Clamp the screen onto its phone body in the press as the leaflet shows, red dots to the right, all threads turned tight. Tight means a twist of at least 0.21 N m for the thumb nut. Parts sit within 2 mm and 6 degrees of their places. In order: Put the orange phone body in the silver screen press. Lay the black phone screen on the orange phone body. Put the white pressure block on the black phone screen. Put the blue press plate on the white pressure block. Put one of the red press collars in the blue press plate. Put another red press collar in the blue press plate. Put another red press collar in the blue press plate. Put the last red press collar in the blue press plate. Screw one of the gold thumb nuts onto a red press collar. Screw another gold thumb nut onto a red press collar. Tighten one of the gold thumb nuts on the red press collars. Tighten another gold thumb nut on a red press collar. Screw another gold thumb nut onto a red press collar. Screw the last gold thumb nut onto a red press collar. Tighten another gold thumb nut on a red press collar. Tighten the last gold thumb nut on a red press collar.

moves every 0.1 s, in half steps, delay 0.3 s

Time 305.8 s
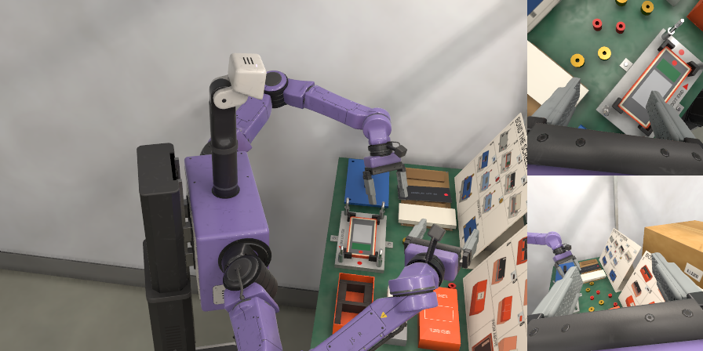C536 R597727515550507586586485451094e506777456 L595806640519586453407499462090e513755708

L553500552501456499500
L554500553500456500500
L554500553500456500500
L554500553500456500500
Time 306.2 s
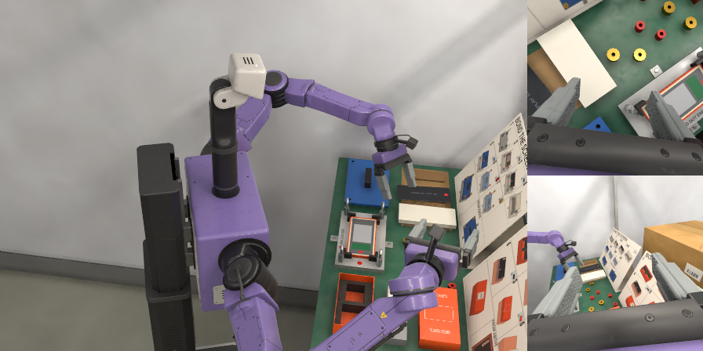C536 R597727515550507586586485451094e506777456 L605806649531586460421500439090e513754708

L553500552503456500500
L553500555503456500500
L553498552501458499500
L553500555501458499500
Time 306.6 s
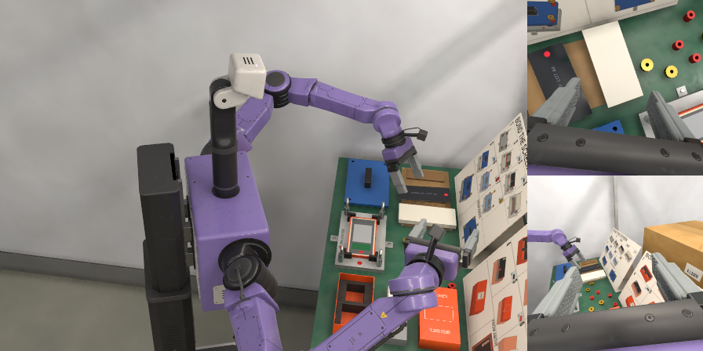C536 R597727515550507586586485451094e506777456 L615806658540586469441499420090e515753706

L551502553500456500500
L550508555500456500500
L549520550500458500500
L537546540501468499500
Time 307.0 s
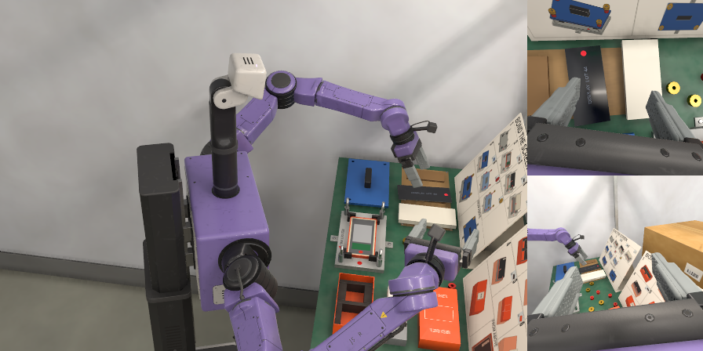C536 R597727515550507586586485451094e506777456 L624806668546587482464500407090e518752703

L523566525501480499500
L511566512501490499500
L504552504
L500530500
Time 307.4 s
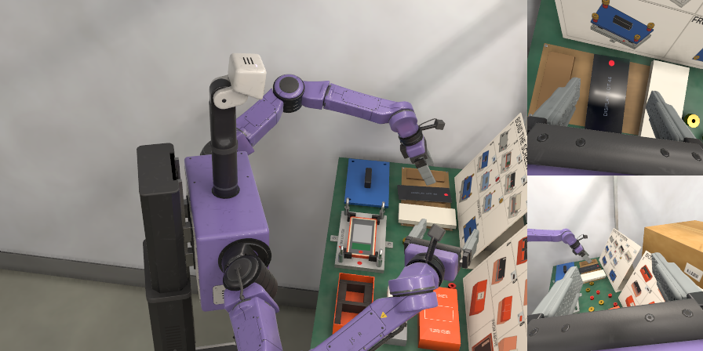C536 R597727515550507586586485451094e506777456 L632811676549587493487500401090e523753699

hold
hold
hold
L500510500
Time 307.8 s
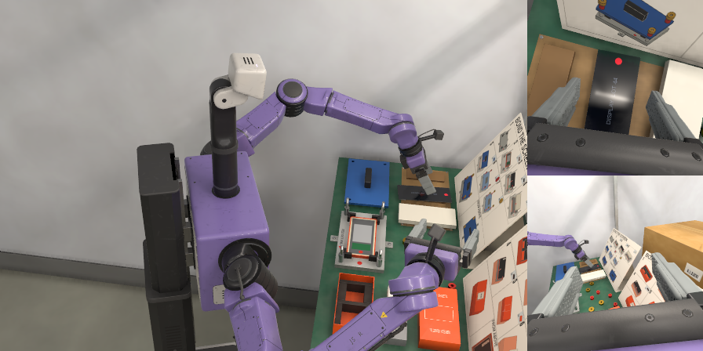C536 R597727515550507586586485451094e506777456 L633820677550587495490500401090e525757699

L500522500
L499534501
L499538501e506506497
L499536499e506506497
L499530499
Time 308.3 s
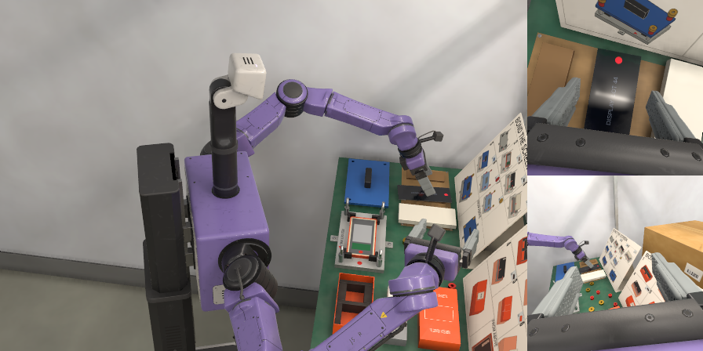C536 R597727515550507586586485451094e506777456 L633821677550587495489500401090e526757699

L499518499
hold
hold
hold
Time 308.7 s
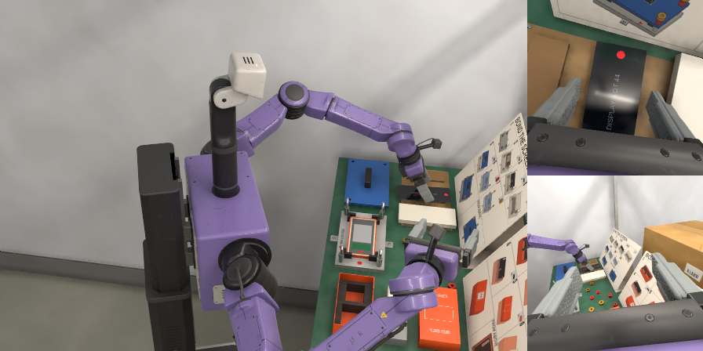C536 R597727515550507586586485451094e506777456 L633828677550587495489500401090e526759699

L500500500500500500460
L500500500500500500460
L500500500500500500460
L500500500500500500490
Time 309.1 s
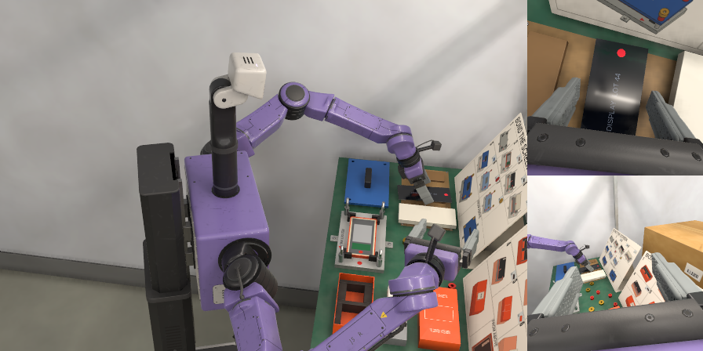C536 R597727515550507586586485451094e506777456 L633829677550587495489500401089e527759699

L500500500500500500490
L500500500500500500490
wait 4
L500484500
L500466500
L500436500
L499416499
L489404488500510500500
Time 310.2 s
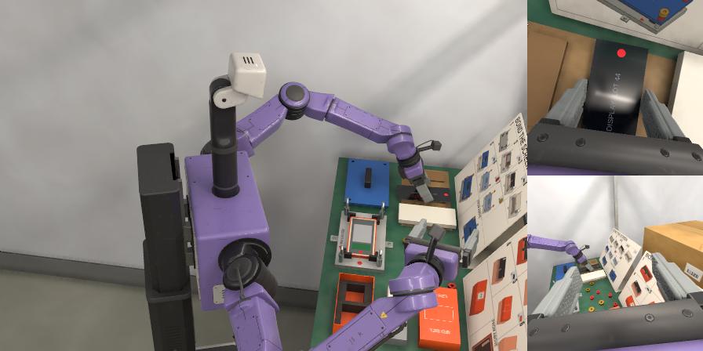C536 R597727515550507586586485451094e506777456 L633829677550587495489500401073e527759699

L477408475499520501500
L462434462499532501500
L454462453500538500500
L449486447500544500500
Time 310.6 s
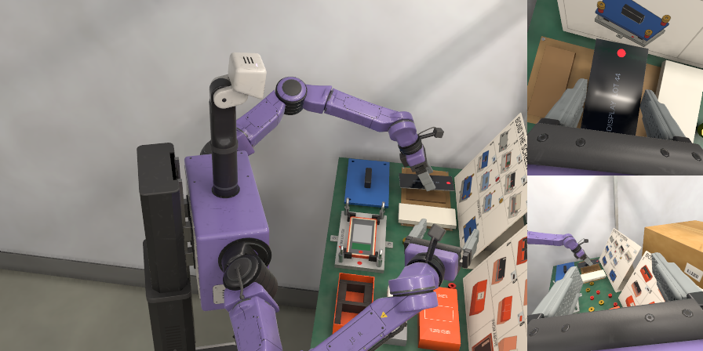C536 R597727515550507586586485451094e506777456 L632815677550586494488500401073e524754699

L447496445500544500500
L446500444499546501500
L446502444499546501500
L446500444499546501500
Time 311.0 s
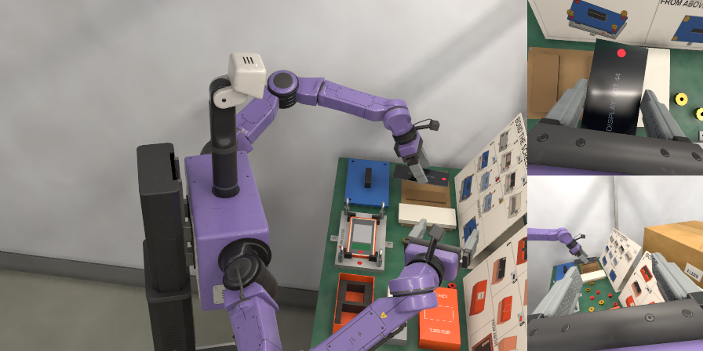C536 R597727515550507586586485451094e506777456 L625806669548586484467500406073e519751702

L444502445500544500500
L444502445500544500500
L444500445500544500500
L446500447500544503500
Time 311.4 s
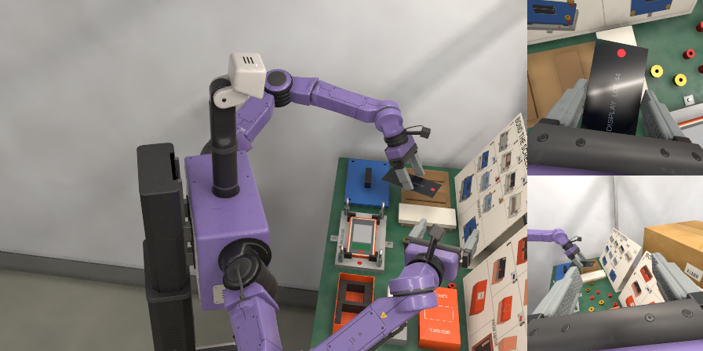C536 R597727515550507586586485451094e506777456 L615806659541587471442500419073e515752706

L446500447500546503500
L444500448499546501500
L444500448499544501500
L443500447499544501500
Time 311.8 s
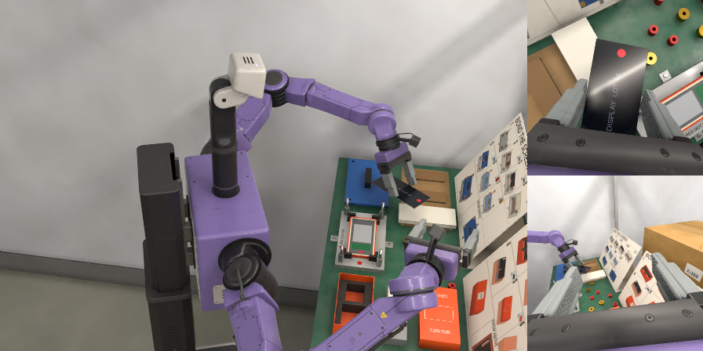C536 R597727515550507586586485451094e506777456 L605806649532587461422501437073e513753708

L444498448500544500500
L444500448500544500500
L443500449500544500500
L443500449499544501500
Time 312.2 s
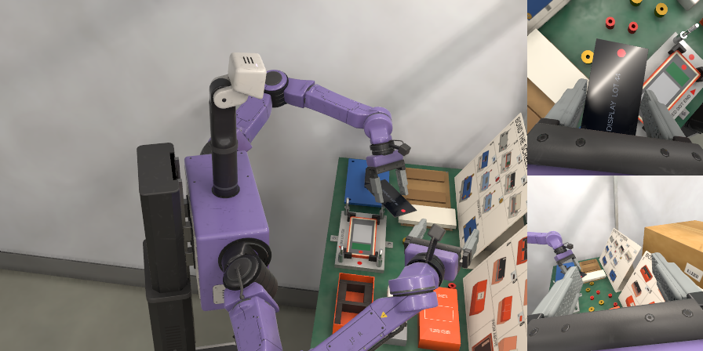C536 R597727515550507586586485451094e506777456 L596806640519587454408500461073e513754708

L443502449499546501500
L444510451500546500500
L447522454500542500500
L459546464500532500500
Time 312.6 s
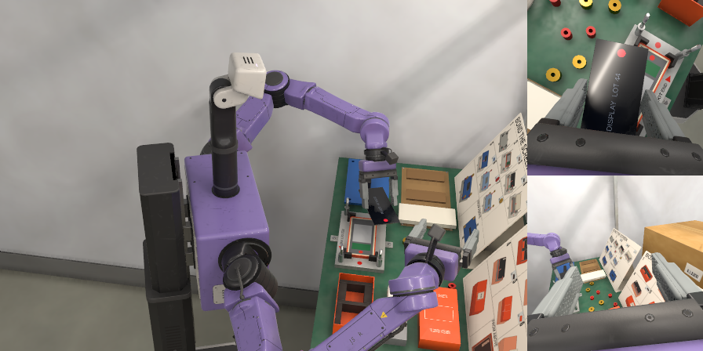C536 R597727515550507586586485451094e506777456 L585806630506587451401500488073e514754707

L474568478499520501500
L489568491
L496554498
L500528500
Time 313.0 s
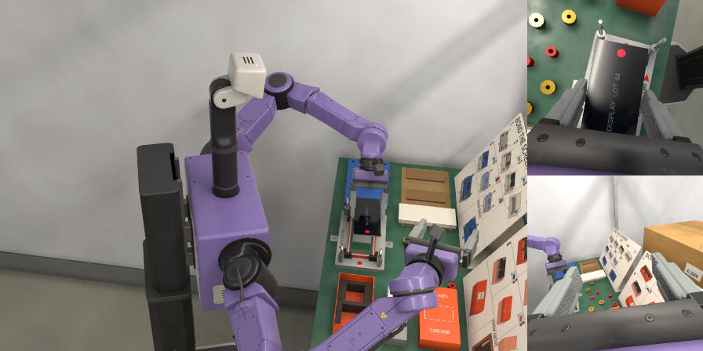C536 R597727515550507586586485451094e506777456 L576810622493587451401500514073e517755705

hold
L500502500
hold
hold
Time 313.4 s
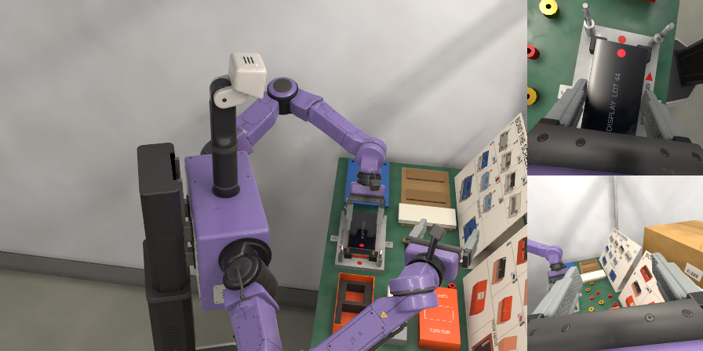C536 R597727515550507586586485451094e506777456 L575820621491586450402499518073e519758705

L499510501
L499520501
L499524501
L500520500
L500512500
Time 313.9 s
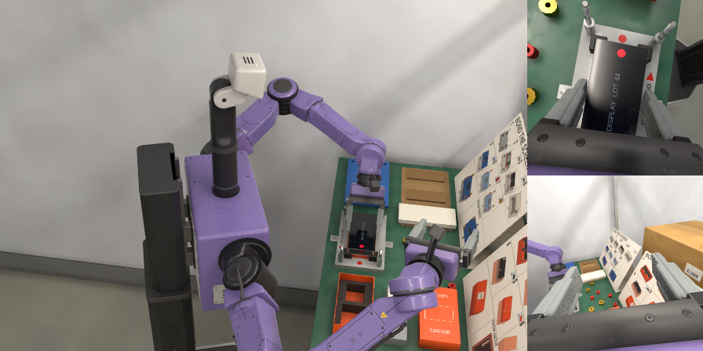C536 R597727515550507586586485451094e506777456 L575821621491586451402500518073e519759705

L500504500501500499500
hold
hold
L500502500500500500517
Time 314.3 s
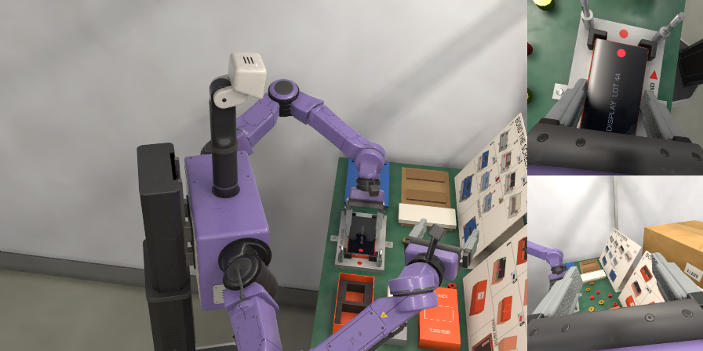C536 R597727515550507586586485451094e506777456 L574825621491586450402500518073e520760705

hold
L500500500
hold
hold
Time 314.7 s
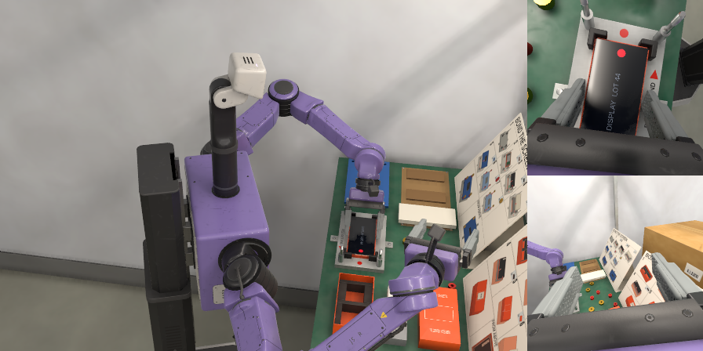C536 R597727515550507586586485451094e506777456 L574825621491587451402500518090e520760705

hold
L500484500
L500466500
L501438501500498500500
L506422503500496500504
L519420509500484500500
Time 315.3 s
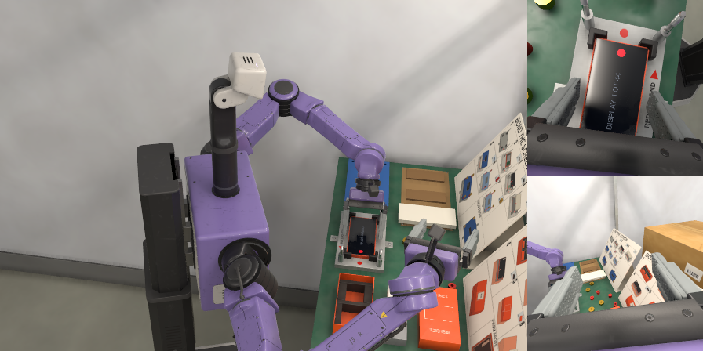C536 R597727515550507586586485451094e506777456 L574824621491587451402500517090e520760705

L536434516500470500500
L549458521500460500500
L554478524500456500500
L556492525500456500500
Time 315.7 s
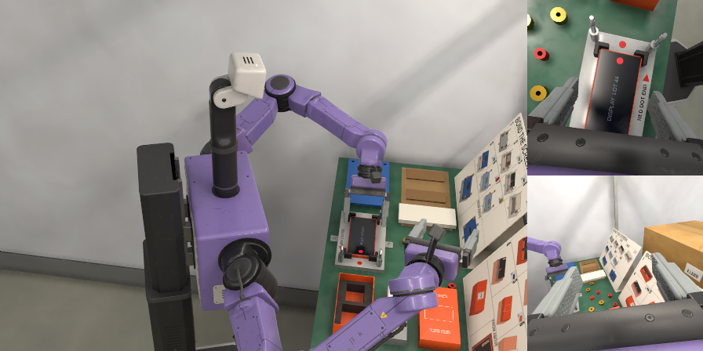C536 R597727515550507586586485451094e506777456 L576812622493587451401500514094e518756705

L554498526500456500500e496490498
L554500526500456500500
L553500525500456500500
L553500525500456500500
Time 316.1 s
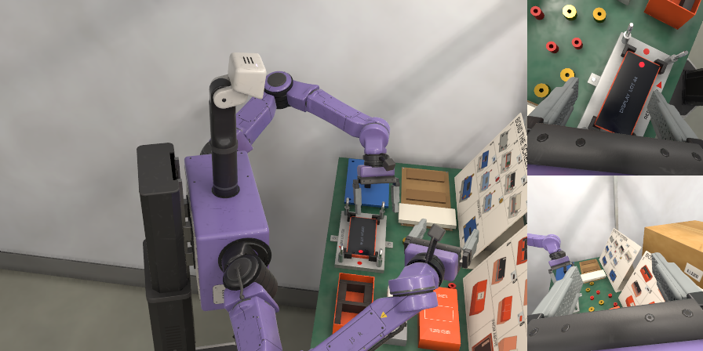C536 R597727515550507586586485451094e506777456 L585806626506587451401500488094e516754705

L554498526500456500500
L553500528501456499500
L553500528501456499500
L553500528501456499500
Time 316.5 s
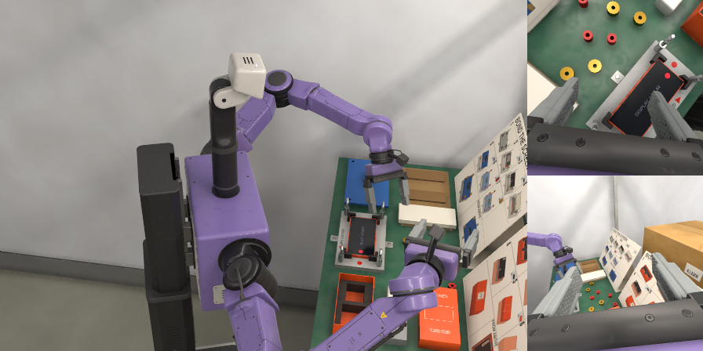C536 R597727515550507586586485451094e506777456 L594806630518587454408499462094e517752704

L553500528500456500500
L553500528500456500500
L551498529500456497500
L550498528501456499500
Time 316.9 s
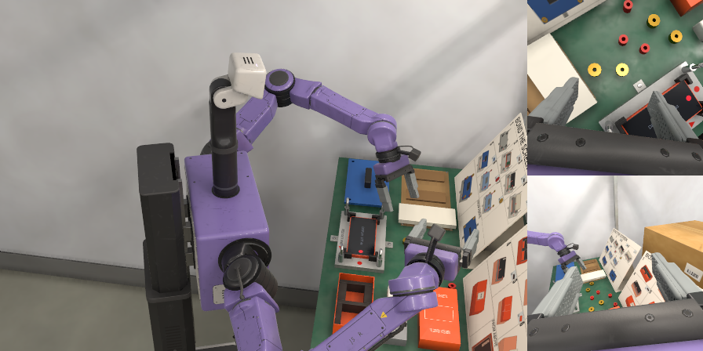C536 R597727515550507586586485451094e506777456 L604806635530587461421500438094e518750703

L551500529501456499500
L550500528500456500500
L551502529500456500500
L550508530501456499500
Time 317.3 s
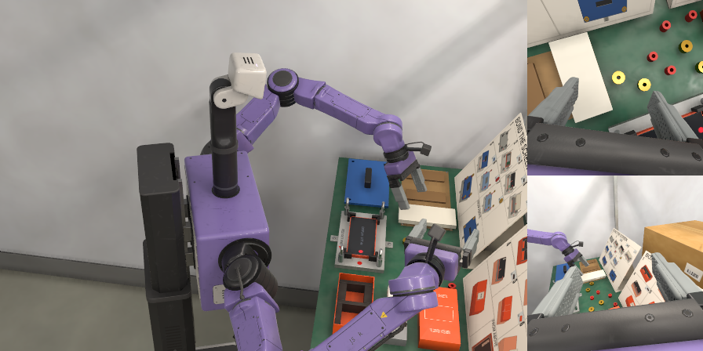C536 R597727515550507586586485451094e506777456 L613806640540587471441500419094e520748700

L548520529501456499500
L537544523501466499500
L525562515500476500500
L512564508500488500500
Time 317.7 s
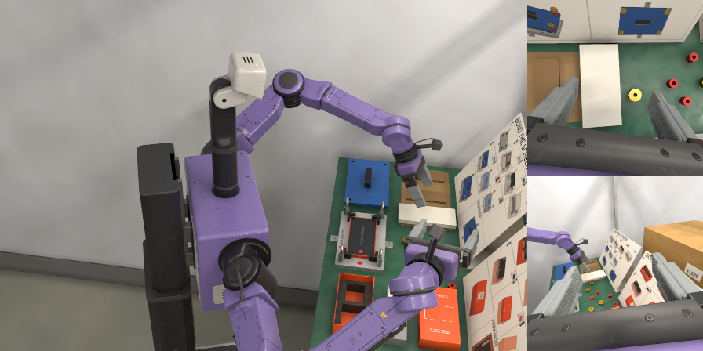C536 R597727515550507586586485451094e506777456 L623807645546587483465500406094e524747694

L506550503
L501528501
L499512501
hold
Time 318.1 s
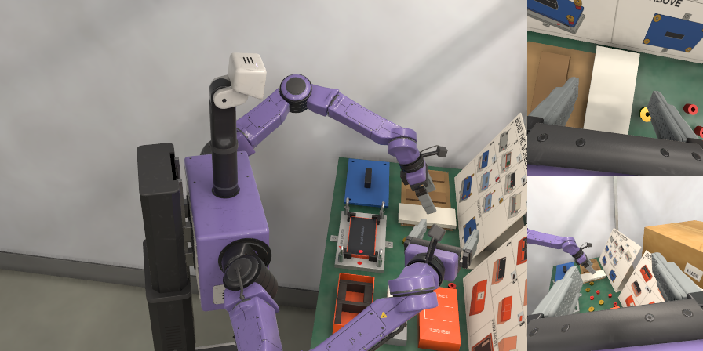C536 R597727515550507586586485451094e506777456 L628816648548587491482500402094e529749691

hold
hold
L500510500
L499522499
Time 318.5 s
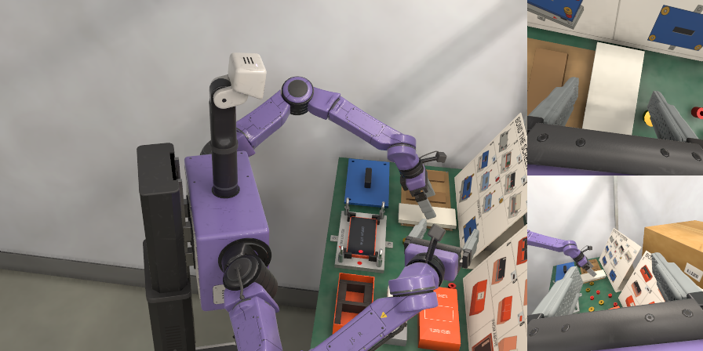C536 R597727515550507586586485451094e506777456 L628820649549587491482500402094e529750691

L499534499
L500536500
L500534500
L500528500
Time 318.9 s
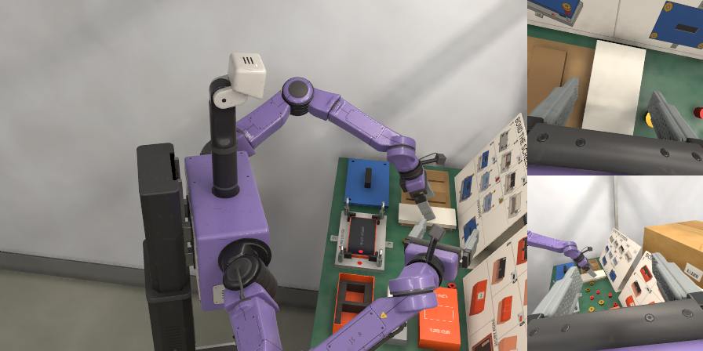C536 R597727515550507586586485451094e506777456 L628822648548587491483500402094e530751691

L500520500
hold
hold
hold
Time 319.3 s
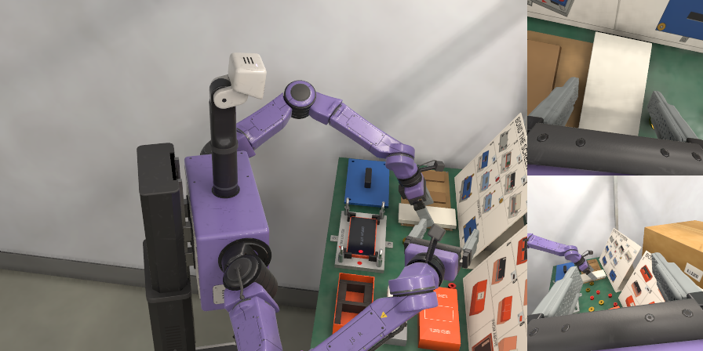C536 R597727515550507586586485451094e506777456 L628828648548587491482500402094e531753691

L500498500500500500460
L500498500500500500460
L500498500500500500460
L500500500500500500490
L500500500500500500490
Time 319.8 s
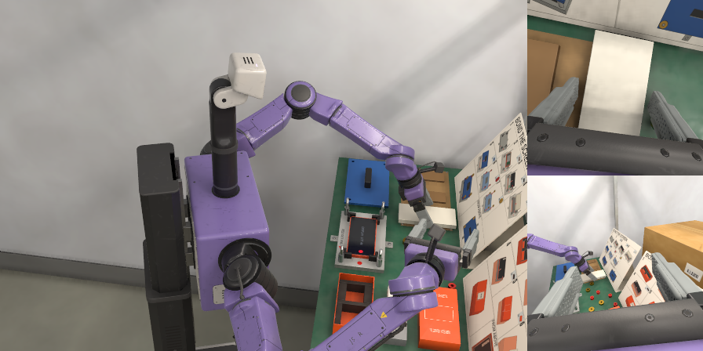C536 R597727515550507586586485451094e506777456 L628829648548587491482500402086e531754691

L500500500500500500490
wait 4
L500484500
L500464500
L500432500
L496410498500502500500
L485402492500512500500e473458506
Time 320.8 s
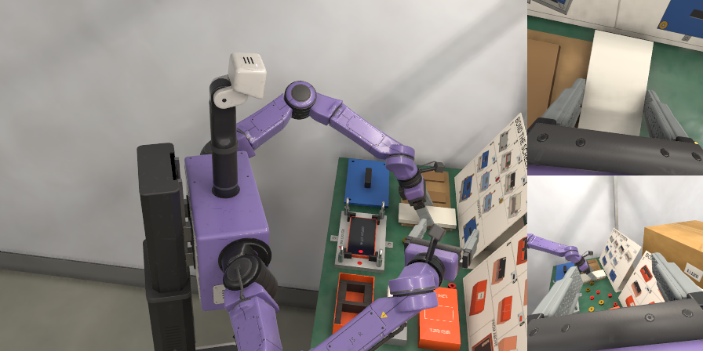C536 R597727515550507586586485451094e506777456 L628828648548587491482500402078e531754691

L472408485500524500500
L460436477500534500500
L453462472500542500500
L449486471500544500500
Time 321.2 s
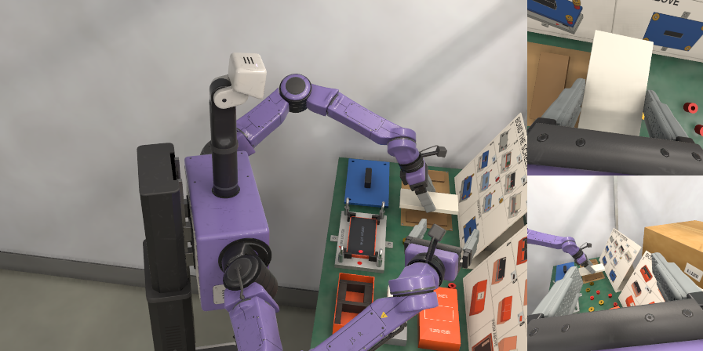C536 R597727515550507586586485451094e506777456 L627813648548587489479500402078e528748691

L448494469499546499500
L446498471500546500500
L446500471500546500500
L446500471499546501500
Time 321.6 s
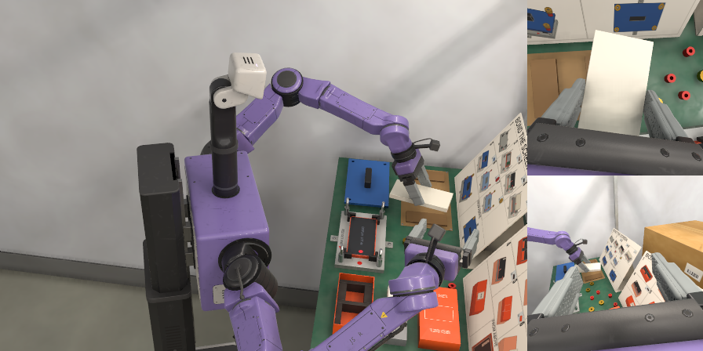C536 R597727515550507586586485451094e506777456 L619806643544587478455500411078e523746696

L446500471499546501500
L445500472500546500500
L445500472500546500500
L446500474500546500500
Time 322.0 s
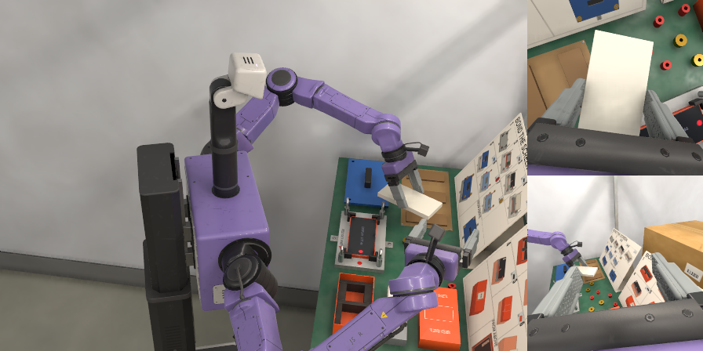C536 R597727515550507586586485451094e506777456 L609806638536587466432500427078e519748701

L446498474499544501500
L444500475499544501500
L444498475500544500500
L443500473500546500500
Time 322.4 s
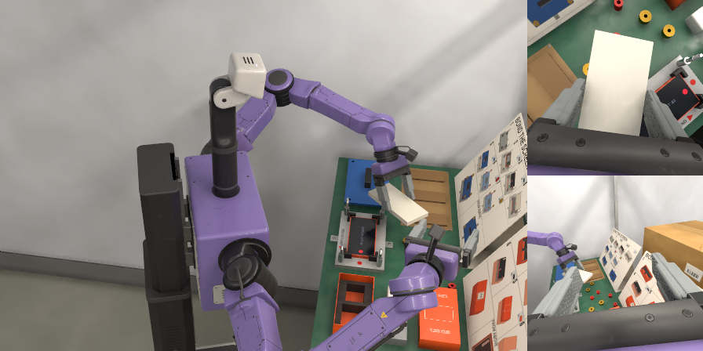C536 R597727515550507586586485451094e506777456 L599806633525587458414501449078e517751704

L444498475500546500500
L444498475499546501500
L444500475500544500500
L446508476500544500500
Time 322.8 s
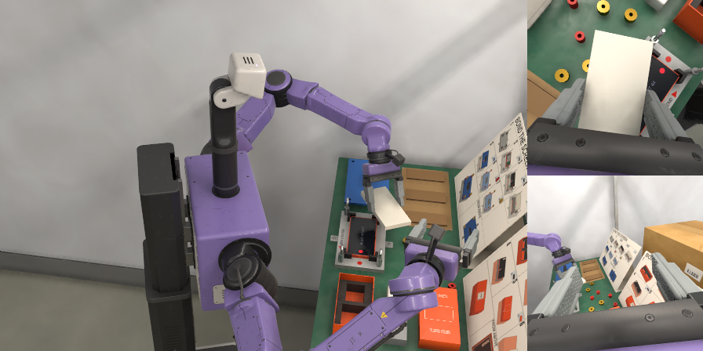C536 R597727515550507586586485451094e506777456 L590806628513587452403501475078e516752705

L446518476500544500500
L457542483499536501500
L471562489500524500500
L485566495501512501500
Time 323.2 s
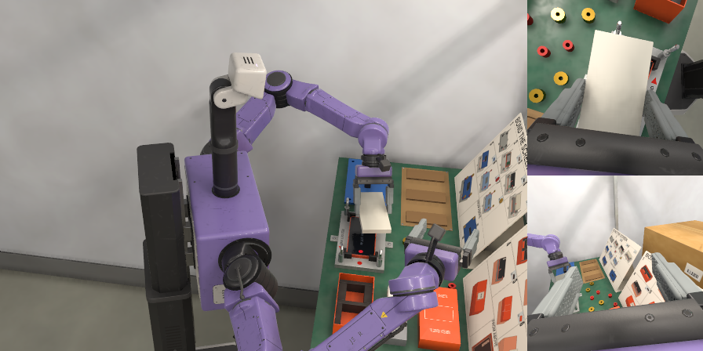C536 R597727515550507586586485451094e506777456 L580807624499587451400501503078e516753705

L494552497
L499528499
hold
hold
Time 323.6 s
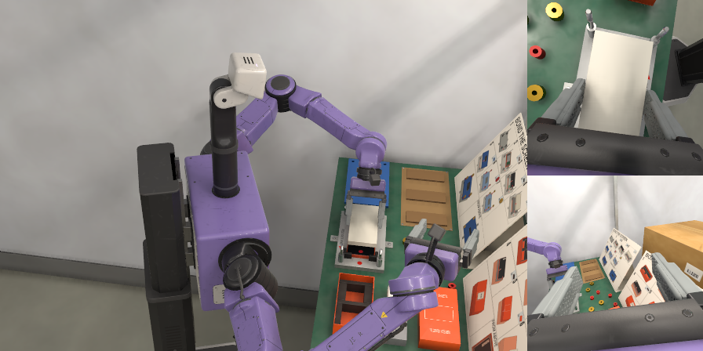C536 R597727515550507586586485451094e506777456 L575817622491587452402500518078e518756705

hold
L500506503
L500514503
L499516501
L499514501499500499500
